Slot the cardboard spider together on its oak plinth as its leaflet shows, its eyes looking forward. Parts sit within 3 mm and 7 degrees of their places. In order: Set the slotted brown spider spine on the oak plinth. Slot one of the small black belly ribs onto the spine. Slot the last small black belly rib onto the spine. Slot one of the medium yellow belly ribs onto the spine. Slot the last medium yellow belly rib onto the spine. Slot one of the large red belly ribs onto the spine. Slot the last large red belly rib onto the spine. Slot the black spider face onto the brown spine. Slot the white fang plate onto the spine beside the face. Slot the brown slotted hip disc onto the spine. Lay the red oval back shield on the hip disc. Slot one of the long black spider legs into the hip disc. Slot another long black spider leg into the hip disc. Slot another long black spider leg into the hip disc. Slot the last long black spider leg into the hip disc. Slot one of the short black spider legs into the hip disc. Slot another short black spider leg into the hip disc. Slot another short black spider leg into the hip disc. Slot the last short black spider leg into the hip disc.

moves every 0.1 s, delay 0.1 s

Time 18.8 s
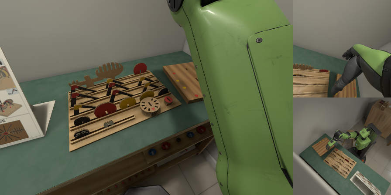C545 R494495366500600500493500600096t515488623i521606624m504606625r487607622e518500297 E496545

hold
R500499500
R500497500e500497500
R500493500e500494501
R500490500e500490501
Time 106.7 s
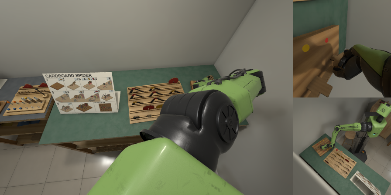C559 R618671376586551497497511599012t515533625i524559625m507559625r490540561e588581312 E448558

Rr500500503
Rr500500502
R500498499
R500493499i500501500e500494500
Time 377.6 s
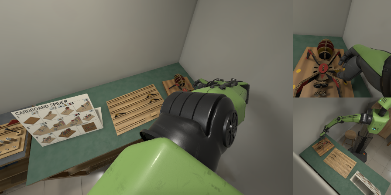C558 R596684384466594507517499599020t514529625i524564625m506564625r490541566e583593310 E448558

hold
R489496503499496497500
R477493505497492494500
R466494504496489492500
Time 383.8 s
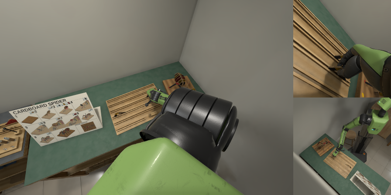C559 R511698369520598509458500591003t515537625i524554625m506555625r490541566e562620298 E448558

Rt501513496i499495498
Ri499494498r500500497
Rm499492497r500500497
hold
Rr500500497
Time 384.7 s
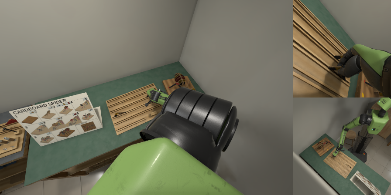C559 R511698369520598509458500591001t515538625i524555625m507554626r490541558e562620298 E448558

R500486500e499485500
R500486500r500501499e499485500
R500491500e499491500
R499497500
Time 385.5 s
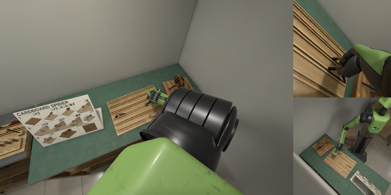C559 R511698369520598509458500591001t515538625i524555625m507554625r490543556e562620297 E448558

R521476504504499503500
R528469507505498505500
R530467510504497505500
R530469514502496505500
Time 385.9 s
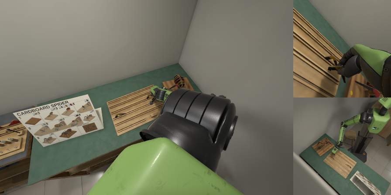C558 R518690371515598514456494590001t515538625i524555625m507554625r490543556e574610302 E448558

R527473519499495505500
R526477524497495505500
R526481528495496505500
R526484529494496505500
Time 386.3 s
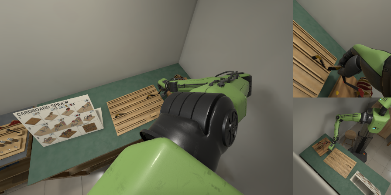C558 R530678379507599515451490586001t515538625i524555625m507554625r490543556e583584317 E448558

R526485529494497505500
R526486526494497505500
R528486523494498505500
R532486519494499505500
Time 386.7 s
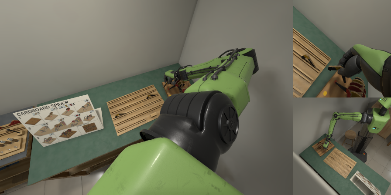C559 R541671391498600506447494584001t515538625i524555625m507554625r490543556e580570326 E448558

R535485515494499506500
R539484511495500506500
R542483507495501506500
R545482503495502506500
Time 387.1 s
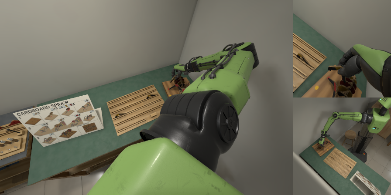C559 R556665398489599497446497584001t515538625i524555625m507554625r490543556e579568328 E448558

R546480500496503505500
R546479497497503505500t502512496i499496498m499492496r500501499
R545479494498504505500
R541480492498505504500
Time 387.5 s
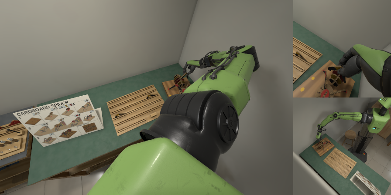C559 R576656398481598492449497586001t515538625i524555625m507554625r490543556e580570327 E448558

R536481491498504503500
R528484492499504502500
R520488494499503501500
R511493496
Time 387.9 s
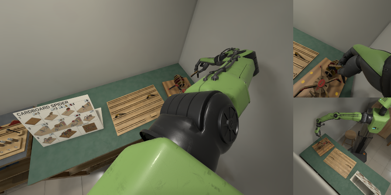C559 R592648395475596491456497589001t516538625i524555625m506554625r490543555e581572325 E448558

hold
hold
hold
hold
hold
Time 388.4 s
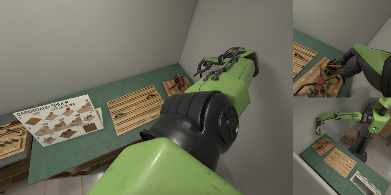C559 R595646394475596491457497590001t516538625i524555625m506554625r490543555e581573324 E448558

R500503500e500504500
R500509500t500512496e500509500
R500515500e500515500
R500520500e500520500
R500525500e500523499
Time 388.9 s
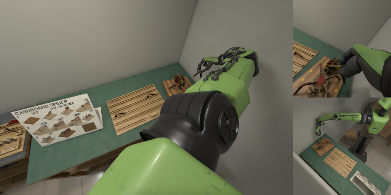C558 R595646394475596491456497590001t516538625i524555625m506554625r490543555e581572324 E448558

R500528500e501524499
R500526500e500524499
R500523501e500523500
R500522501e500522500
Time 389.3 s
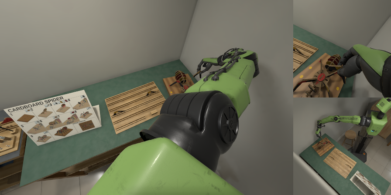C559 R594648394475597491457497590001t516538625i524555625m506554625r490543555e582573324 E448558

R500522501e500522500
R501523501e500522500
R501523500e500523500
R500522500e500522500
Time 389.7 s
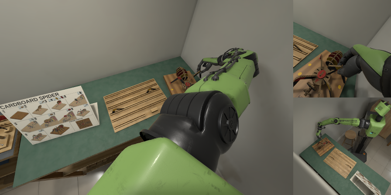C559 R594647394475597491457497590001t516538625i524555625m506554625r490543555e582573324 E448558

R500522501e500522500
R500522501e500522500
R501522500e500522500
R501518500e500521501
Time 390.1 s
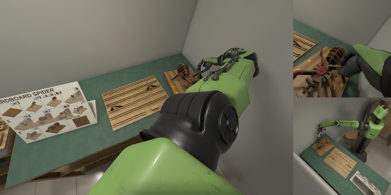C559 R594647394475597491457497590001t516538625i524555625m506554625r490543555e582573324 E448558

R500512500e499516501
R499505500
hold
hold
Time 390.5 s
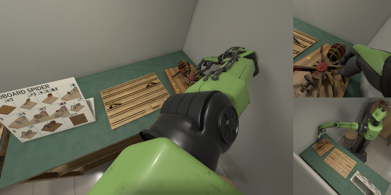C559 R594646394475596491456497590001t516538625i524555625m506554625r490543555e581572324 E448558

hold
Rt499512496m499492496
hold
R500499500501498500500
R500498499502496499500
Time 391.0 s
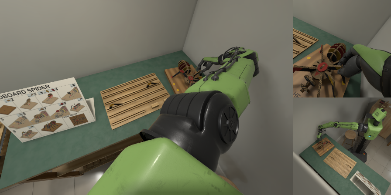C559 R594646394475596491456497590001t515538625i524555625m506554625r490543555e581572324 E448558

R500497499502496499500
R500497500502496500500
hold
hold
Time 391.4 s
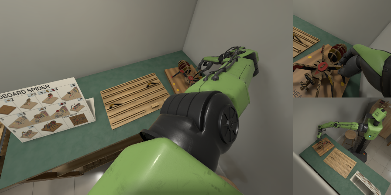C558 R595645394476597492451495587001t515538625i524555625m506554625r490543555e581573325 E448558

hold
hold
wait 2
R500501499
hold
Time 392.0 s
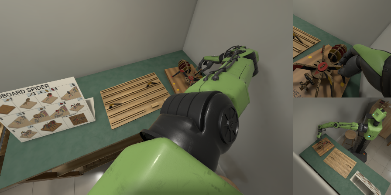C559 R595644394476597493451495587001t515538625i524555625m506554625r490543555e581572325 E448558

R499500499
hold
hold
Re500498499
R500503499
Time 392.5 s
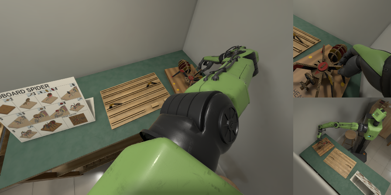C559 R594644394476597492451495587001t515538625i524555625m506554625r490543555e581573325 E448558

R500510499e500508499
R500514500e500515500
R501512501e500513501
hold
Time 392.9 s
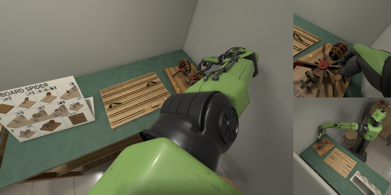C558 R594645393476597493451495587001t515538625i524555625m506554625r490543555e581573325 E448558

hold
hold
hold
hold
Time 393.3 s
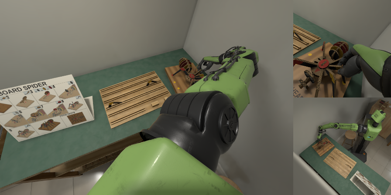C558 R595645394476597493451495587001t515538625i524555625m506554625r490543555e581573325 E448558

hold
hold
hold
hold
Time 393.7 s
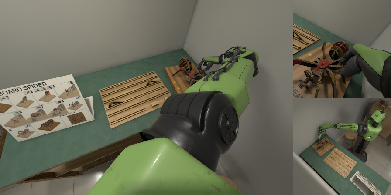C559 R595645394476597493451495587001t515538625i524555625m506554625r490543555e581573324 E448558

hold
hold
hold
R500502500
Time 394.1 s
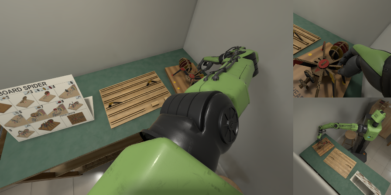C559 R595645394476597493451495587001t515538625i524555625m506554625r490543555e581573324 E448558

R500505500
R500505500
hold
Rt499511496i499496499
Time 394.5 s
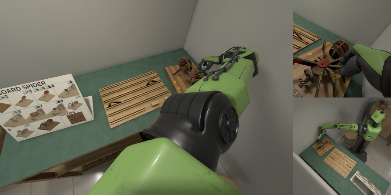C559 R594645394476597493451495587001t515538625i524555625m506554625r490543555e581573324 E448558

hold
hold
Rt499510497m500493496
Rt499505499i500498500m500497499
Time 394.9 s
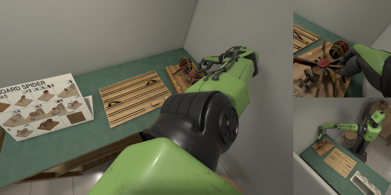C559 R595644394476597493451495587002t515538625i524555625m506553625r490543555e581573325 E448558

Rt500499500i500501500m500501500
Rt500499500i500502500m500502500
Rt500497500i500503500m500503500
Rt500496500i500504500m500504500
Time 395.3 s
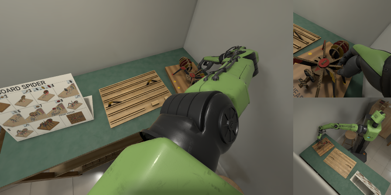C558 R595644394476597493451495587004t515536625i524557626m506555625r490543555e581573325 E448558

hold
Rm500503500r500498504
Rt500500499r500497506
Rr500497507
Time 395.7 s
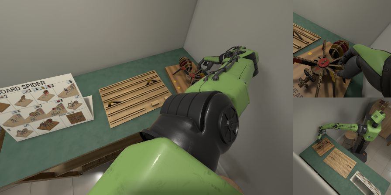C559 R595645394476597493451495587012t515533625i524560626m506559625r490543556e581573325 E448558

Rr500499506
Rr500500504
Rr500500503
hold
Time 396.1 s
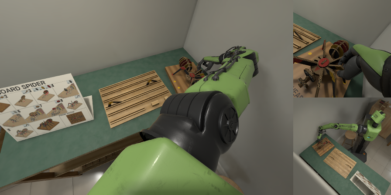C559 R595645394476597493451495587012t515533624i524561626m506560625r490540564e581573325 E448558

hold
R499499500
R499494500e500493500
R500487500e500486500
R500485499e500484499
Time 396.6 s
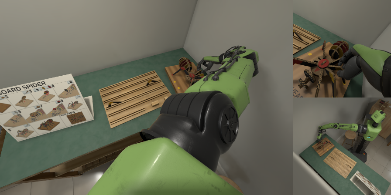C559 R594645394476597493451495587012t515533624i524561626m506560625r490540566e581573324 E448558

R500489499e500488499
Re500495499
R500500500
hold
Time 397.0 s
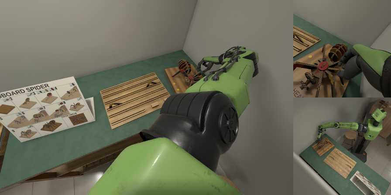C558 R595645394476597493451495587012t515533624i524561626m506560625r490540566e581573325 E448558

hold
hold
R493493499500494500500t500496500i500504500m500505500
R486487498500488501500
R480485497500484502500
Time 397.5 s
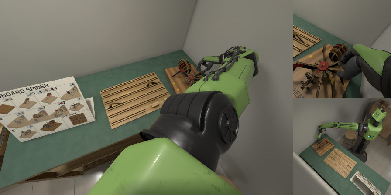C558 R593644393476597492448495585014t515532624i524561626m506561625r490540566e581572325 E448558

R475485497501482502500
R473486497501481503500
R471487496501481503500
R471488496501482503500
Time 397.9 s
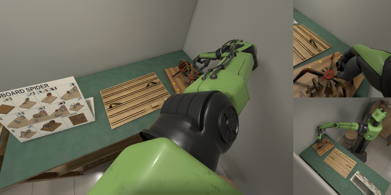C559 R584638392476596487428492569020t515529624i524564626m506565625r490540566e579568328 E448558

R470488497502482503500
R470489497503482503500
R469490495503482504500
R469490495502482504500
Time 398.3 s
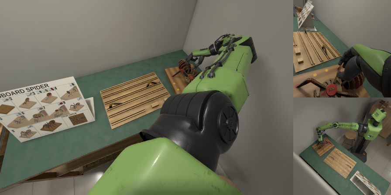C559 R571633391476596483412487546020t515529624i524564626m506565625r490540566e576564332 E448558

R469490495503482503500
R470490494503482504500
R469490494503482504500
R469491493504482504500
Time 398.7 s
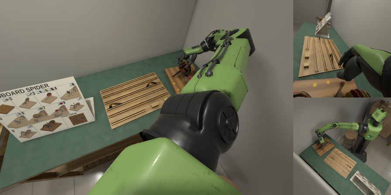C559 R558629389476595480404480520020t515529624i524564626m506565625r490540566e573560335 E448558

R469491492504482504500
R470491492504482504500
R469492491504482504500
R469493490504483505500
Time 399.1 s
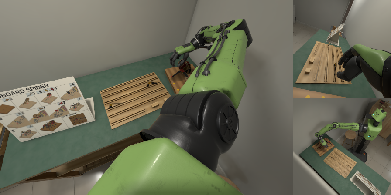C559 R544625386476595479404474492020t515529624i524564626m506565625r490540566e568555339 E448558

R469493490505483505500
R470493490505483505500
R470493489505483505500
R469493488505483505500
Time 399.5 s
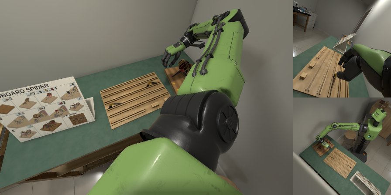C559 R531622382475595480412469465020t515529624i524564626m506565625r490540566e563550342 E448558

R469494487505483505500
R470494486506483505500
R471494486506483505500
R471494486506483505500
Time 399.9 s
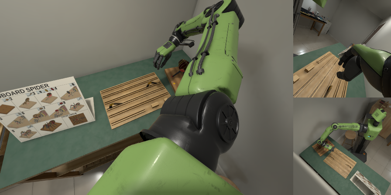C559 R518620377473594481426467441020t515529624i524564626m506565625r490540566e557545345 E448558

R471495486505483505500
R471495485506483506500
R472495485506483506500
R473495484506483505500
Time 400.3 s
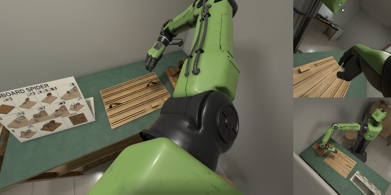C559 R505618371471594482447468421020t515529624i524564626m506565625r490540566e549538347 E448558

R473496483506483505500
R473496483507484506500
R474496483507484506500
R476496483506483505500
